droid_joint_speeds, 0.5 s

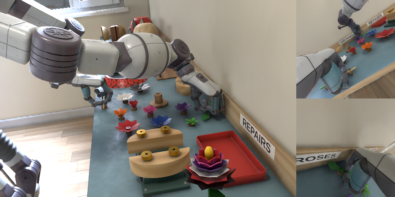R joints 84 20 -85 64 -147 78 -84, 891 -123 8, 0 0 -100, 74 -67 0, 0, tips 24 43 133, 27 69 135, 9 54 88. L joints 63 43 -97 130 -14 -93 99, 493 70 11, 31 3 -95, -95 -9 -31, 0, tips 24 -47 133, 28 -66 135, 9 -55 81. Torso joints 516. Base. Camera 692 -1054 503, -1 92 -40, 99 -3 -10

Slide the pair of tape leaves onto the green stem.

[0.05, 0.17, -0.01, 0.31, 0.03, 0.03, -0.09, 1.00, 0.000, 0.000, 0.000, 0.000, 0.000, 0.000, 0.000, 0.000, 0.000, 0.04, 0.01, 0.01, 0.06, 0.04, -0.05, -0.02, 1.00, 0.000, 0.000, 0.000, 0.000, 0.000, 0.000, 0.000, 0.000, 0.000, 0.000, 0.000, 0.000, 0.000]
